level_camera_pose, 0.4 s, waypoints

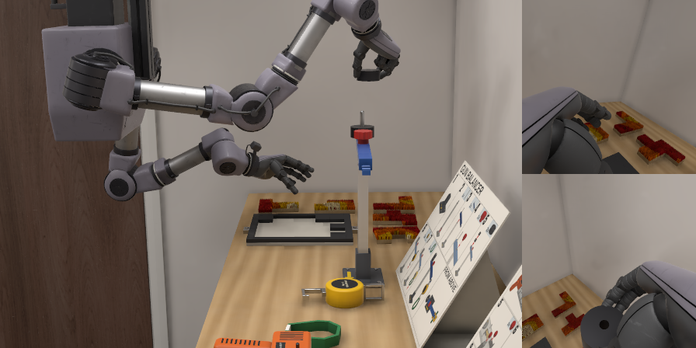R 248 196 1861, -22 85 48, 91 1 41, 45, tips 16 16 124, 23 76 125, 5 76 125, -12 43 56, -28 41 51. L 96 515 2111, 79 58 -19, -37 22 -90, 96, tips 15 12 123, 26 -105 124, 5 -106 125, -16 -106 122, -40 -102 103. Base. Camera 650, -1 23 97, 100 3 0
R562549715478585548591501541045t500500500i500500500m500500500r500500500l500500500 L524629778579558481463522410096t500500500i500500500m500500500r500500500l500500500 B500500500

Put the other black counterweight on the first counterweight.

R562549715478585548591501541030t505542485i498476494m500478492 B481431500
